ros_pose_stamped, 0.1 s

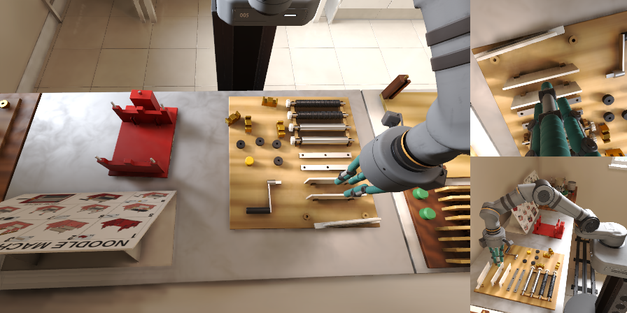R 636 207 122, -1 -1 -100, 48 -88 0, 25. Base. Camera 765 -77 632, -37 3 -93, 3 100 2
pose: {position: {x: 0.6358, y: 0.2069, z: 0.1220}, orientation: {x: 0.969, y: 0.249, z: -0.005, w: 0.003}}
gripper: {position: 0.0245}
base: {forward: 0.0000, left: 0.0000, turn_left: 0.000}

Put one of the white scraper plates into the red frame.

pose: {position: {x: 0.6380, y: 0.2138, z: 0.1080}, orientation: {x: 0.968, y: 0.253, z: -0.001, w: 0.000}}
